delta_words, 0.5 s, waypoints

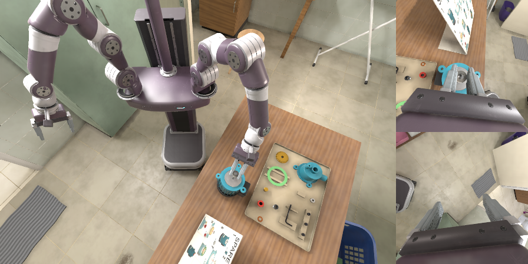R -609 651 333, -29 90 -31, -73 -42 -54, 94. L 136 754 178, -34 71 -62, -87 1 49, 25. Base. Camera 1004, -3 89 45, 100 3 0

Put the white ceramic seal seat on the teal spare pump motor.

R right 0 L left 4 down 24 near 5 tipaway 0 close 25 B500500500
